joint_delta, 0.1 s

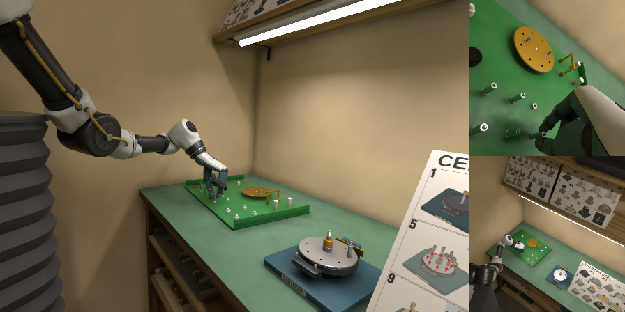R joints 32 -7 52 -45 -79 67, 549 -263 40, -17 -10 -98, 50 -86 0, 0, tips 15 38 125, 17 56 126, 7 44 68, -10 40 60, -21 39 54. Torso joints 426. Base. Camera -162 -671 323, 88 43 -19, 44 -90 4

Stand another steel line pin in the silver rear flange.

R500500504501496497500t501509497i501490497m500500497r500501499l500500499 B500500500
